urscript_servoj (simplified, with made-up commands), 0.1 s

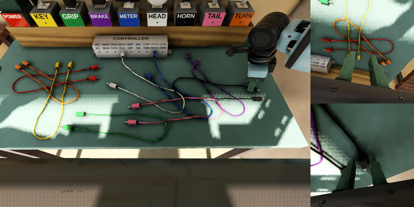R joints 115 49 -98 93 79 -96 157, 523 -356 23, -11 -30 -95, 93 -37 1, 27. L joints 117 84 -69 125 89 -91 40, 436 403 200, 31 -1 -95, 1 100 0, 27. Torso joints 373. Base. Head 0 60. Camera 193 0 458, 50 0 -87, 0 -100 0
right: servoj([2.0063, 0.8539, -1.7062, 1.6186, 1.3746, -1.6708, 2.7351])
right: rq_move(193)
left: servoj([2.0394, 1.4702, -1.2057, 2.1829, 1.5476, -1.5882, 0.6943])
left: rq_move(192)
set_torso([0.373])
set_base([0.000, 0.000, 0.0000])
set_head([0.0021, 1.0511])

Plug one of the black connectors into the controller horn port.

right: servoj([1.9818, 0.8462, -1.7104, 1.6073, 1.3580, -1.6474, 2.7329])
left: servoj([2.0393, 1.4686, -1.2060, 2.1816, 1.5471, -1.5884, 0.6944])
set_base([0.000, 0.000, -0.0004])
